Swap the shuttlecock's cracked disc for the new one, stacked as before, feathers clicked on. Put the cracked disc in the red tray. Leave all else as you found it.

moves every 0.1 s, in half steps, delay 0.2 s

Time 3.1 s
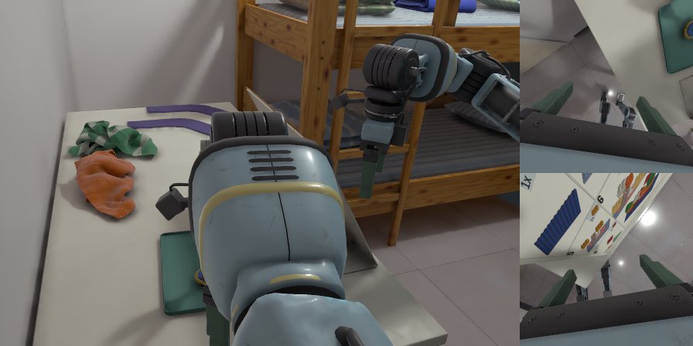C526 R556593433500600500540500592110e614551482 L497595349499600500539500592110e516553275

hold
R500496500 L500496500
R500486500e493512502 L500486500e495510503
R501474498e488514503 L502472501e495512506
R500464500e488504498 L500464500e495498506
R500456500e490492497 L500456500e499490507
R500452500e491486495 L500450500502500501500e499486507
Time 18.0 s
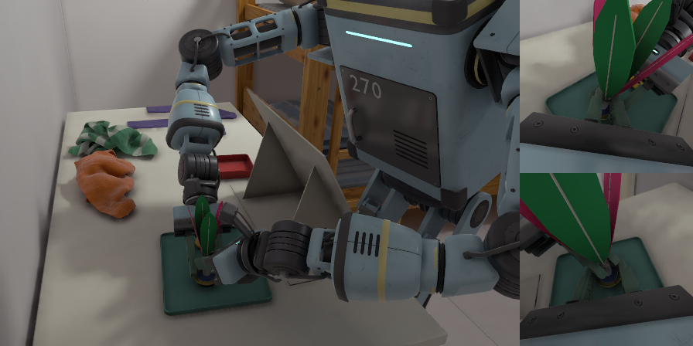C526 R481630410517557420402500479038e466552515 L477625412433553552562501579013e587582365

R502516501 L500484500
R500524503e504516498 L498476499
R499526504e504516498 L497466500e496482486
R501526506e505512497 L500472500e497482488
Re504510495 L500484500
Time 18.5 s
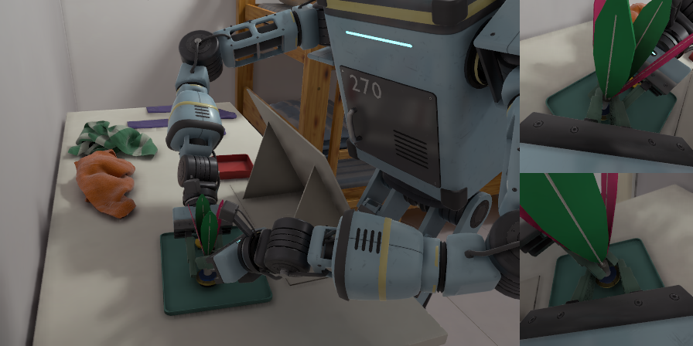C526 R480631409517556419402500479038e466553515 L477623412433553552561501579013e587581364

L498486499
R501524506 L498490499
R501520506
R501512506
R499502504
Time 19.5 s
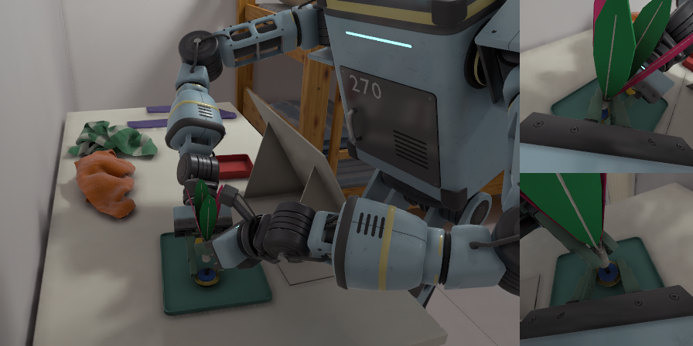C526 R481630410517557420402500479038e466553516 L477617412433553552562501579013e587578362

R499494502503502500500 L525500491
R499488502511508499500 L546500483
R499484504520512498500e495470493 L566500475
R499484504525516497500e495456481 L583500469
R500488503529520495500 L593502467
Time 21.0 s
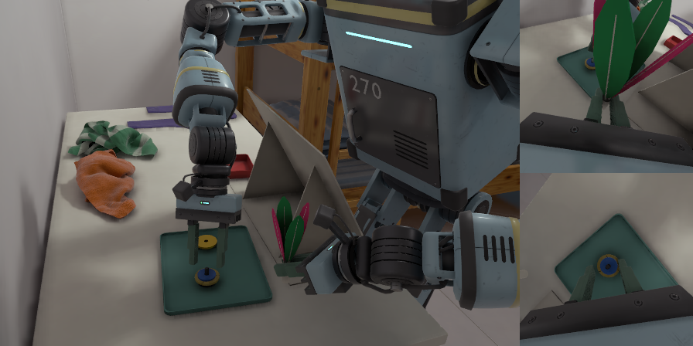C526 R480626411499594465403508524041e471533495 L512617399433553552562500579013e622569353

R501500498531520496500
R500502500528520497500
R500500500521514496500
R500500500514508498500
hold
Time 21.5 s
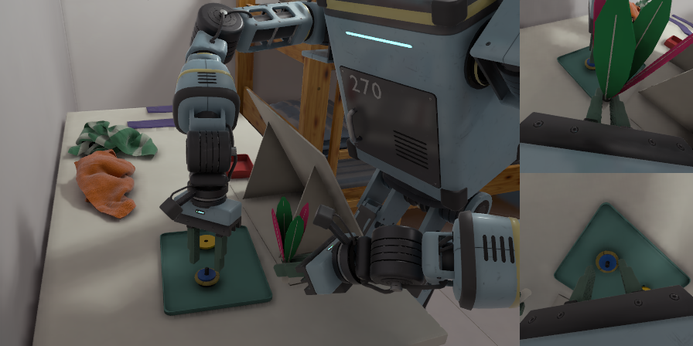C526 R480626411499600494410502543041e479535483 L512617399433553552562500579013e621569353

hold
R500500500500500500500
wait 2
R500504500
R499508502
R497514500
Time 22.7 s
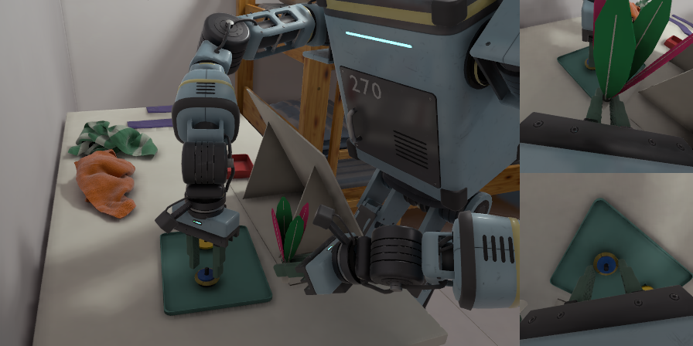C526 R480630411500600500412500547041e482539480 L512617399433553552562500579013e621569353

R500504500
hold
R500500500500500500489
hold
hold
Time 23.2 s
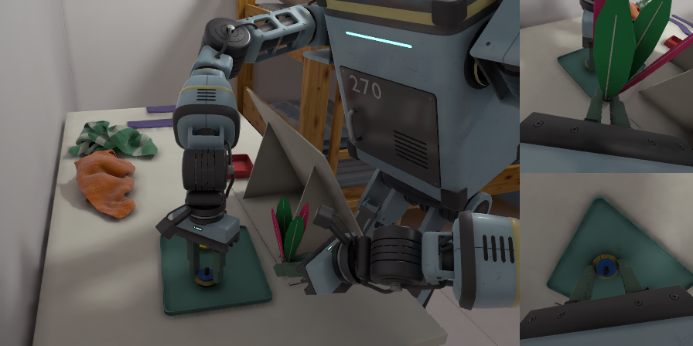C526 R480633411500600500412500547041e482541479 L512617399433553552562500579013e621569353

hold
R498500499500500500497
hold
hold
hold
R502494501
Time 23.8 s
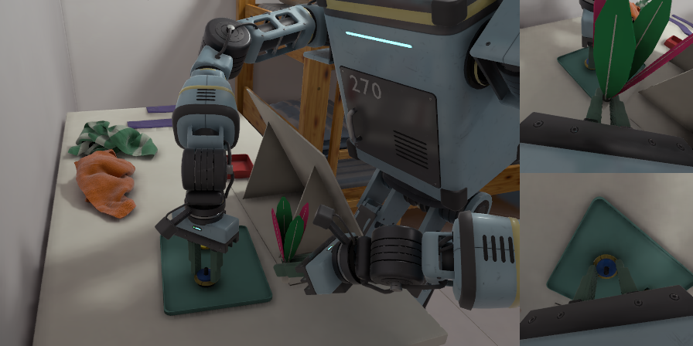C526 R480633411500600500412500547032e482541479 L512617399433553552562500579013e621569353

R502488501
R499478502
R499472502
R499476507
R498486519
R496498537
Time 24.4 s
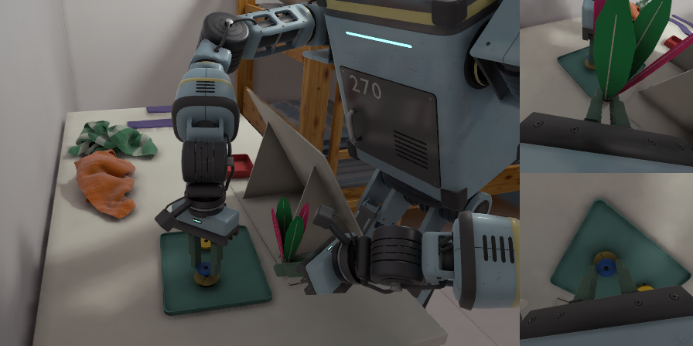C526 R480628412500600500412500547032e481538480 L512617399433553552562500579013e621569353

R492506558
R490510577501502498500e465476551
R490514587e465474557
R491514579e467486561
R492512568e469506562
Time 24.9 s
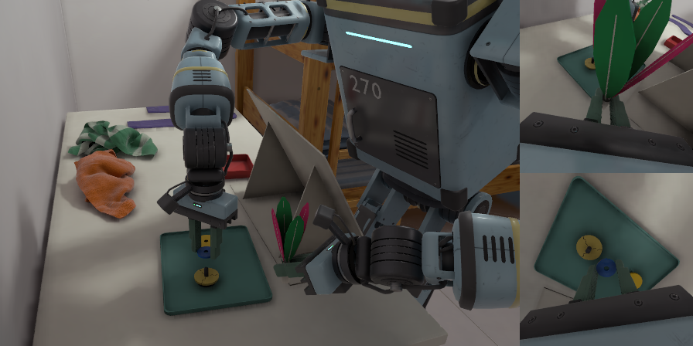C526 R478628424500600500412500547032e474532490 L512617399433553552562500579013e621569353

R494506546e478510547
R498504529
hold
R500502503
hold
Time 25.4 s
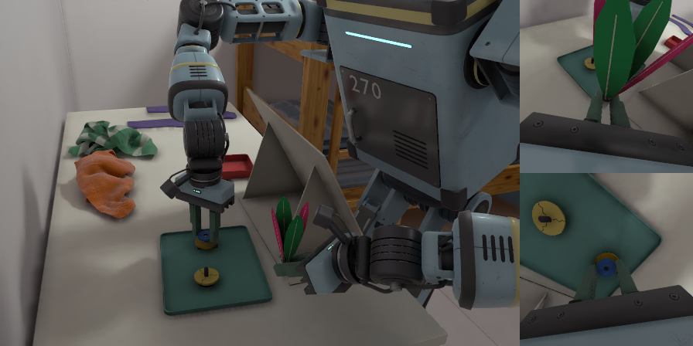C526 R477630440501600500412500547032e467532503 L512617399433553552562500579013e621569353

hold
R500502500
R501506498
R501510498500498500500
R500512500
R500510500
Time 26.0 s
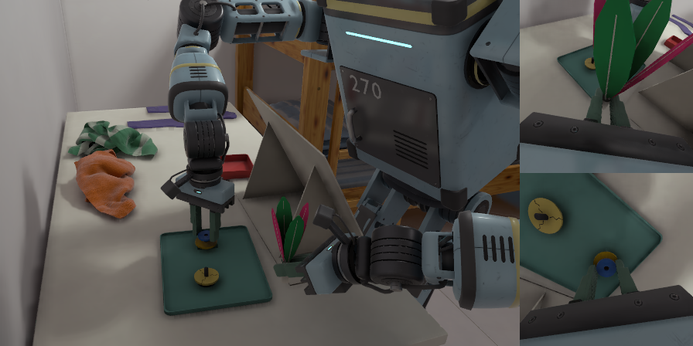C526 R477631440501600501412500547032e467532503 L512617399433553552562500579013e621569353

R500506500
hold
R500502500500500500506
hold
R500500500
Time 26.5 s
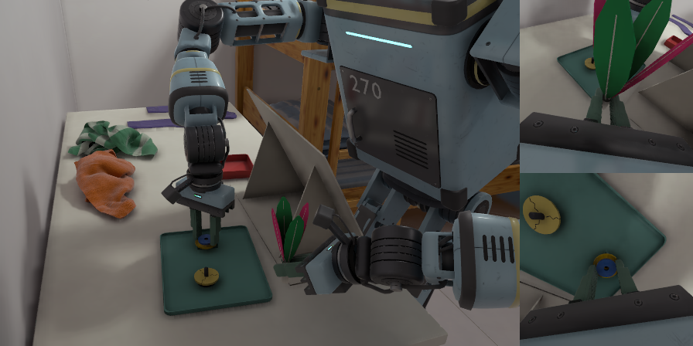C526 R477633440501600501412500547032e467534503 L512617399433553552562500579013e621569353

hold
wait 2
R501492498
R501486493
R503480477
R506480457500500500518
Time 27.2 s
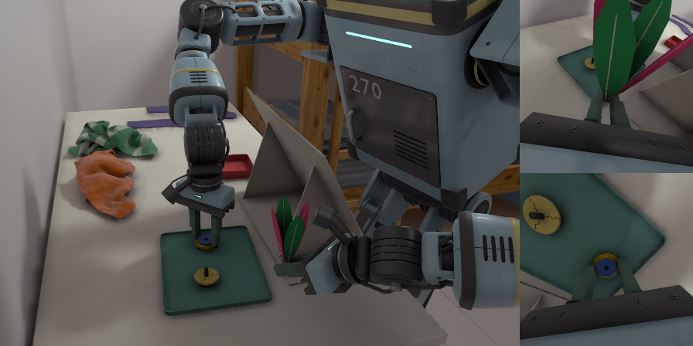C526 R477632440501600501412500547038e467533503 L512617399433553552562500579013e621569353

R506484431
R510490411 L500500500
R511492409499500502500
R511494419
R506496441
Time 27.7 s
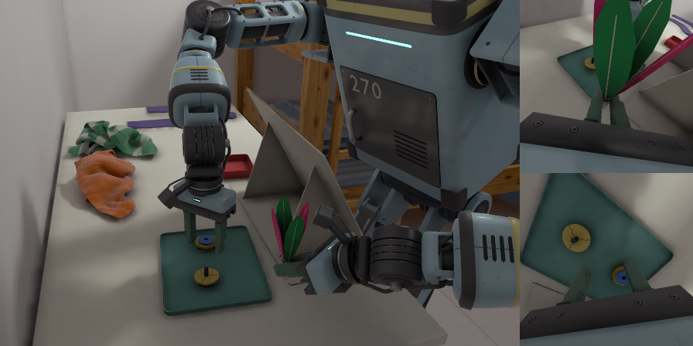C526 R478628425501600501412500547056e473535492 L512617399433553552562500579013e621569353

R503498464
R501498483
hold
hold
hold
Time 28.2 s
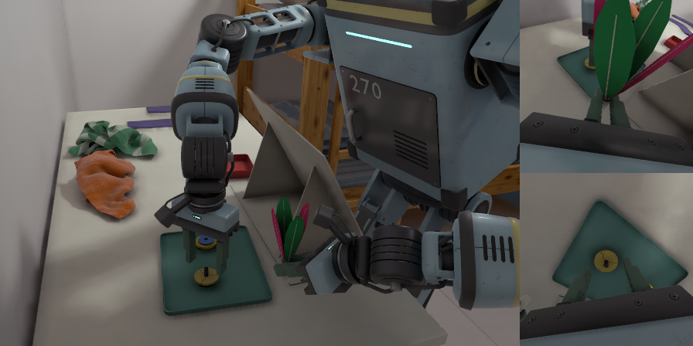C526 R480627411500600500412500547056e480539481 L512617399433553552562500579013e621569353

R499504502
R499508502
R500514500
R500520500
R500524500
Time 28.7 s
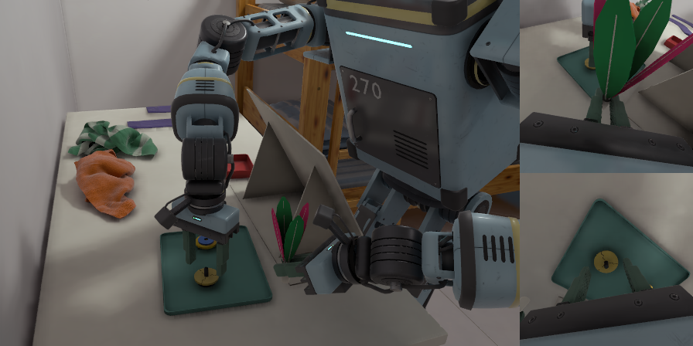C526 R480628412500600500412500547056e480540481 L512617399433553552562500579013e621569353

R500522500
R500516500
R500510500
hold
hold
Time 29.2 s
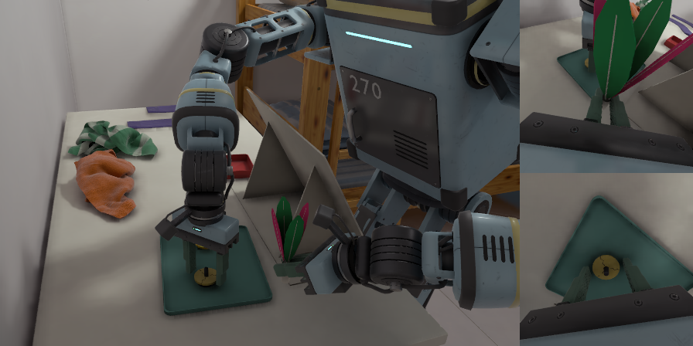C526 R480633411500600500412500547056e482544480 L512617399433553552562500579013e621569353

R500500500500500500485
hold
hold
hold
hold
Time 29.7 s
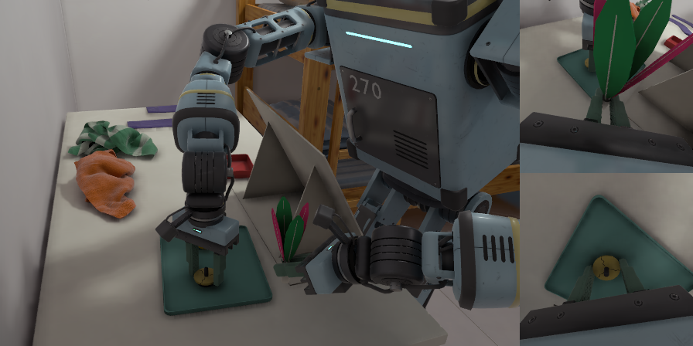C526 R480634411500600500412500547044e482544480 L512617399433553552562500579013e621569353

R500500500500500500497
R500500500500500500497
R500500500500500500497
R500500500500500500497
R500498500500500500497
R500494500500500500497
R500488500500500500497e498486499
R500476500500500500497e497476500
R500466500500500500497
R499468504500500500497
R499476514501500498497
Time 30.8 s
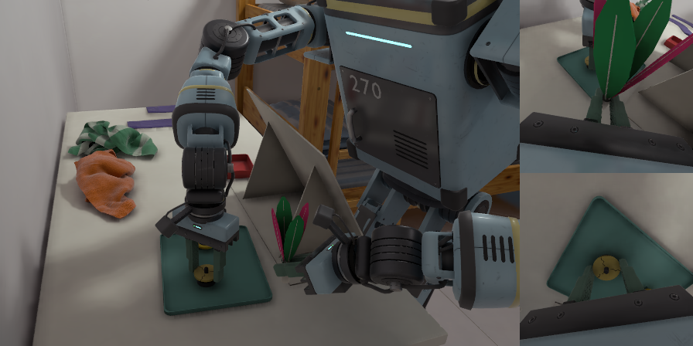C526 R480631412500600500412500547044e481541480 L512617399433553552562500579013e621569353

R493486535501502498497
R486494556500502500497
R481498579500500500497
R481500595
R479500603
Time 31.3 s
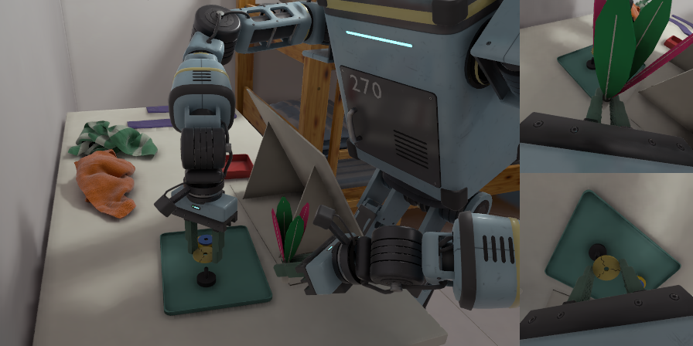C526 R478625419500600500412500547044e476535487 L512617399433553552562500579013e621569353

R478500605e464472584
R479500606e470472586
R481500605e474490597
R477500607e478502608
R477500607e485504608
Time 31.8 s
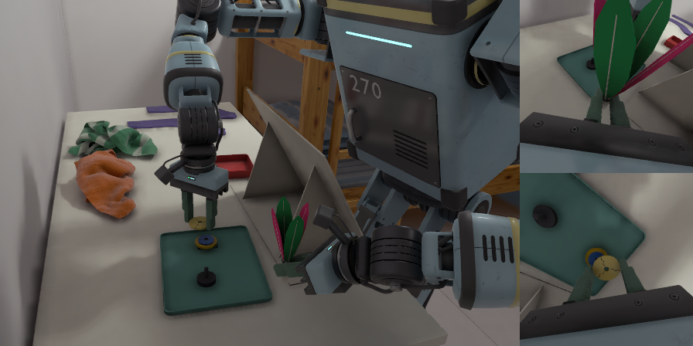C526 R473625447500600500412500547044e465527510 L512617399433553552562500579013e621569353

R479500606e493512612
R478500605e501510611
R478500605e510512613
R478500605e519514617
R478500608
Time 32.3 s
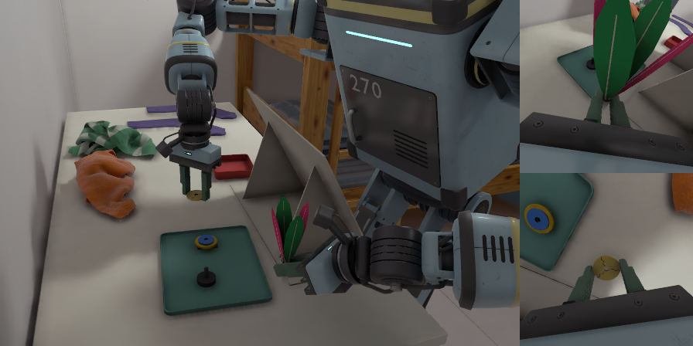C526 R467625476500600500412500547044e462529541 L512617399433553552562500579013e621568353

R481500605
R483500602e543512600
R490502602e551516599
R511502593
R534504586
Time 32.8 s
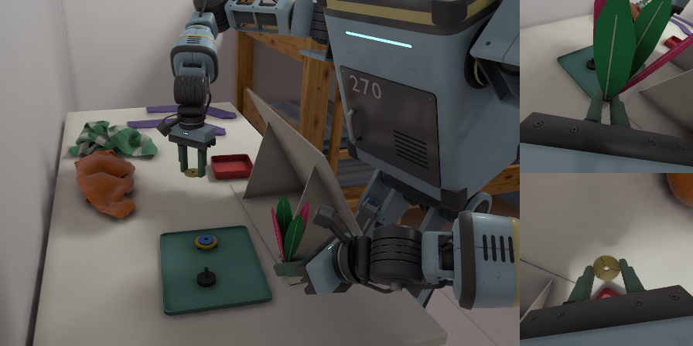C526 R461625505500600500412500547044e470532572 L512617399433553552562500579013e621569353

R558506574501500498497
R575506567500500500497
R572506557500500500497
R564506548501500498497
R545504533501500498497
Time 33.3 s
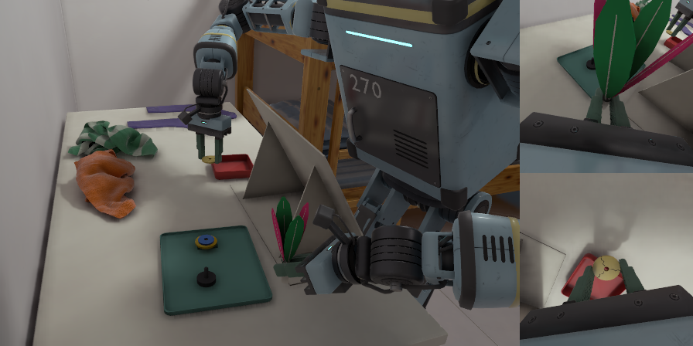C526 R472626527500600500412500547044e487535594 L512617399433553552562500579013e621568353

R528502520500500500497
R513500510500500500497
R503500502500500500497
R498500499500500500497
R498500499500500500497
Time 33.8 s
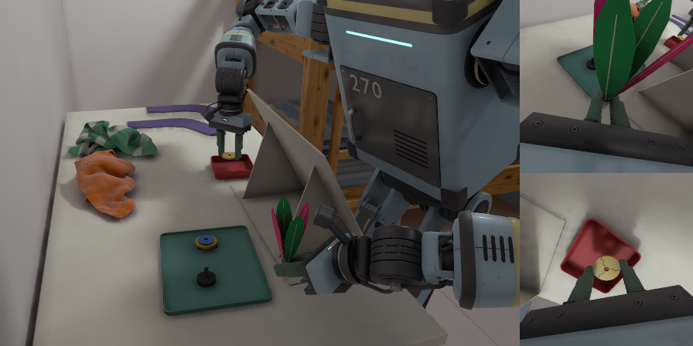C526 R483626535500600500412500547044e497536602 L512617399433553552562500579013e621568353

R501500498500500500497
R502502497500500500497
R503506492501500498497
R502516491501500498497
R502526494500500500497
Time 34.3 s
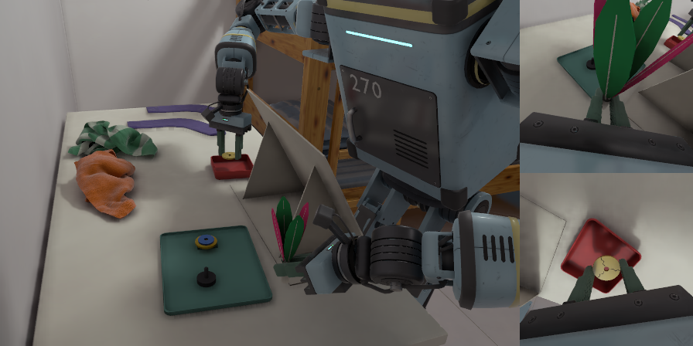C526 R483626535500600500412500547044e497536602 L512617399433553552562500579013e621568353

R501534498500500503497
R500536500500500500497
R500528500500500500497
R500516500500500500497
R500508500500500500497e502506501
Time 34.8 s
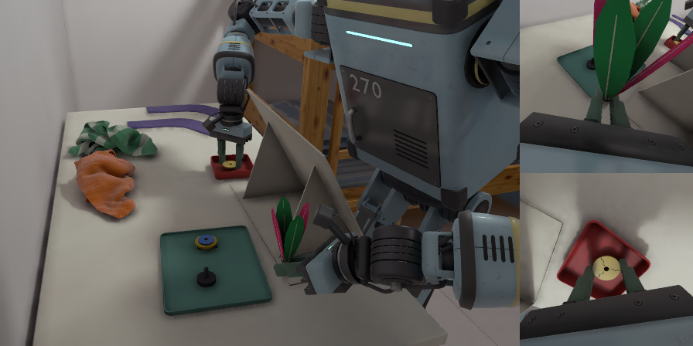C526 R484634534500600500412500547044e491537598 L512617399433553552562500579013e621568353

R500504500500500500510
R499504502500500500508
R499504502
hold
hold
